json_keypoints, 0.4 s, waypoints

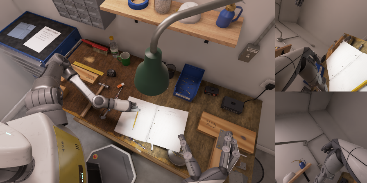R 542 -84 616, 42 90 -14, 87 -36 33, 104, tips 9 -10 133, 25 112 135, 7 113 135, -11 113 131. L 415 243 151, 59 -1 -81, -70 50 -51, 31, tips 14 -18 123, 16 -84 125, 7 -47 80, -11 -43 71. Camera 359 -116 1055, 11 47 -88, 95 -32 -5
{"right": {"points": [491.3, -191.1, 632.6, 487.9, -61.3, 595.7, 595.8, -105.7, 636.7], "thumb": [8.8, -9.9, 133.1], "index": [24.9, 112.2, 134.9], "middle": [6.5, 112.7, 135.3], "ring": [-11.4, 113.1, 131.4]}, "left": {"points": [344.6, 243.2, 248.1, 397.0, 255.5, 137.8, 432.9, 229.7, 164.0], "thumb": [14.3, -18.1, 122.6], "index": [16.2, -83.8, 124.6], "middle": [7.1, -47.5, 79.7], "ring": [-10.6, -43.2, 70.9]}}

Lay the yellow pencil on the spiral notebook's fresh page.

{"done": true}
